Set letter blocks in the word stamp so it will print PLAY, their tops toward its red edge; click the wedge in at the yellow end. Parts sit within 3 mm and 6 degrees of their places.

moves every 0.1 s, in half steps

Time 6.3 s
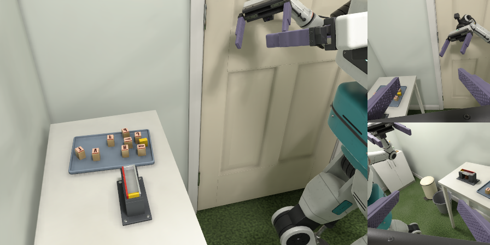C534 R560577472477540411417540540128e636595535 L559550400466537586593500537128e580582292

hold
B501500503
B504500513
B508500525
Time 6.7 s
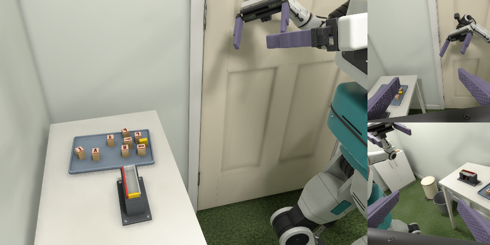C534 R557577470479540411416540537128e634595535 L558550398463537585592500540128e582582291

B512500537
R499500498 B516501548
R499500498 L500500498 B519501557
B521501565
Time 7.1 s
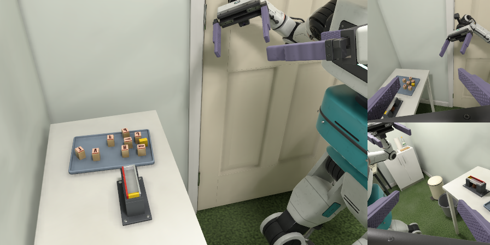C534 R541577455493540409412540524128e609594532 L553550384450537579585500553128e592581283

B523501570
B524502574
B525502575
B524502574
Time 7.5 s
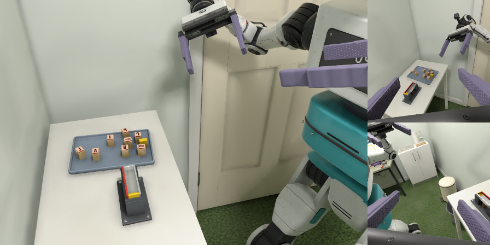C534 R522577430514540409408540503128e572594520 L550550363434537565570500571128e611582273

R500500500 B523502571
L500500500 B521501567
B519501560
B517501551
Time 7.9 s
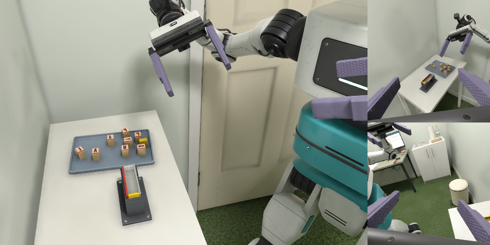C534 R511577405532540414410540485128e541594502 L552550345422537551555500584128e630582269

B514501541
B510500530
B505500517
R501500504 L499500504
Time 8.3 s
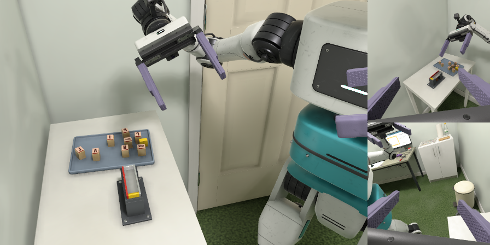C534 R508577395539540417411540478128e528594492 L553550338418537545548500588128e639582268

hold
hold
hold
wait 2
R500500498
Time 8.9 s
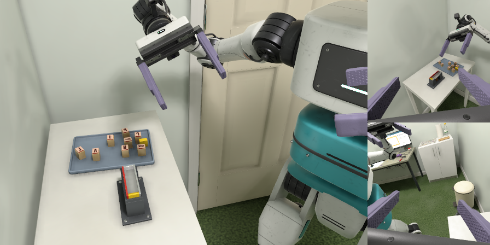C534 R509577395538540417411540478128e528595492 L553550338419537545548500588128e639582268

R499502494502498500500
R501504488502496500500e483498492
R502506484502494499500e478502489
R500506482504494499500e474498488
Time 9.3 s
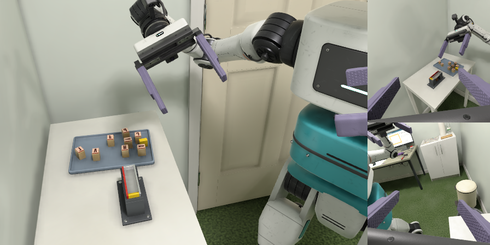C534 R509578392541541419412541476128e525594491 L553550338419537545548500588128e639582268

R501508478506494501500e469494484
R502510476508492502500e465492483
R502512474510492502500e463488483
R501512471512494503500e462486480
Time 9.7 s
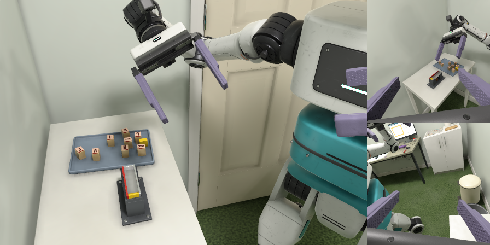C534 R509581387545547424413541474128e517592487 L553550338419537545548500588128e639582268

R501514471514494503500e460482480
R498518473515494506500e460476480
R496520474517494508500e460470480
R494522476518496509500e461462482
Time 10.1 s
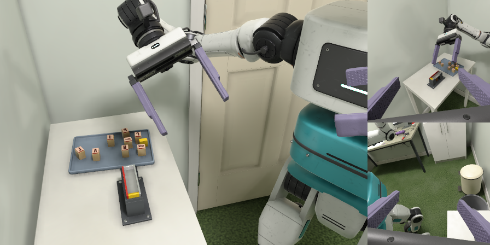C534 R509585381546558433412540474128e508587482 L553550338419537545548500588128e639581268

R488526481522500510500e463462481
R482526488524502512500e468454486
R475526492523504514500e474450490
R467528500525508514500e479448493
